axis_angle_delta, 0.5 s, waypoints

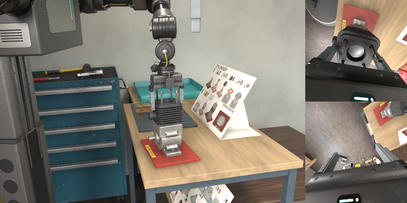R 586 -294 497, 0 0 -100, 0 100 0, 110. L 491 35 197, 0 0 -100, 92 39 0, 100. Base. Camera 567 -980 518, -12 95 -29, 99 12 -4

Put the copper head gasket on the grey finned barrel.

right position: -0.1 0.0 0.0
left position: -0.1 0.1 0.6; rotation: 0.11 -0.08 -0.99 0.7; gripper: 11.0
base: 0.0 0.0 0.1
